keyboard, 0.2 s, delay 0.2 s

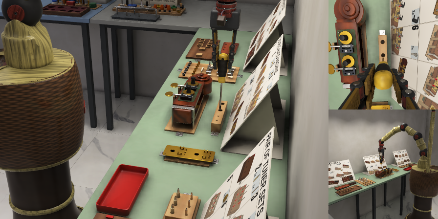R 194 559 1390, 0 100 0, 97 0 -25, 31. Camera 779, 0 47 88, 100 0 0

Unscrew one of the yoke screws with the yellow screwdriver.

> r27 w1 e1 x9
